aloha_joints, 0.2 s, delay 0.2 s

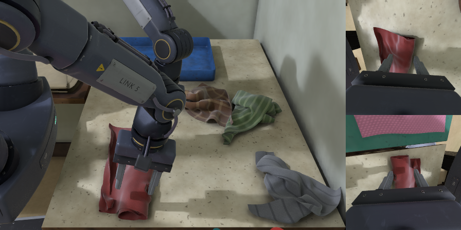R joints 14 37 19 110 -35 57 -53, 379 -199 63, -25 2 -97, -96 12 25, 57. L joints -19 55 11 88 -24 63 -52, 424 0 64, -25 4 -97, 96 -11 -25, 58. Torso joints 490. Base. Camera 398 -712 611, 9 80 -59, 99 -11 0
[-0.329, 0.961, 0.184, 1.540, -0.415, 1.101, -0.904, 0.53, 0.240, 0.639, 0.324, 1.922, -0.602, 0.989, -0.924, 0.52, 0.490, 0.000, 0.000, 0.000]

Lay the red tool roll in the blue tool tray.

[-0.328, 0.968, 0.183, 1.543, -0.418, 1.091, -0.902, 0.64, 0.249, 0.647, 0.322, 1.916, -0.602, 0.977, -0.928, 0.68, 0.490, 0.000, 0.000, 0.000]
